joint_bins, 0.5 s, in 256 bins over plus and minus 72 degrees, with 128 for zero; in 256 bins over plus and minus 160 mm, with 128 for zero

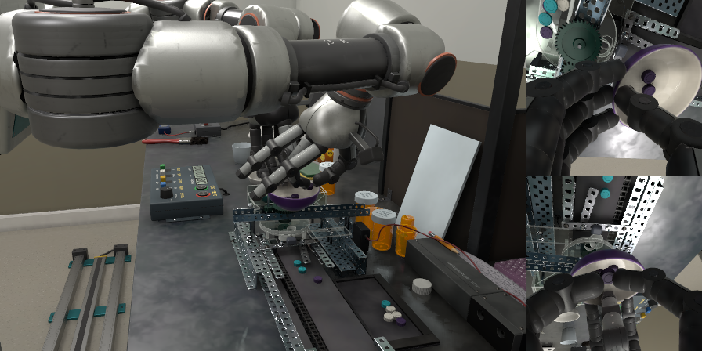R joints 85 54 -84 72 -70 97 3, 567 -338 157, -22 34 -91, -95 -31 12, 5, tips 0 -17 129, 23 102 129, 0 6 135, -23 102 129. L joints 97 -20 -103 43 -72 72 -14, 549 -249 144, 6 -20 -98, 25 -95 21, 0, tips 0 9 144, 23 -1 144, 0 -6 147, -23 -2 145. Torso joints 604. Camera 366 -923 381, 21 92 -32, 98 -22 0

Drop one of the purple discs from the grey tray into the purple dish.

125 127 129 134 130 123 134 6 128 128 128 128 128 128 128 128 128 128 128 128 128 128 128 128 128 128 128 0 128 128 128 128 128 128 128 128 128 128 128 128 128
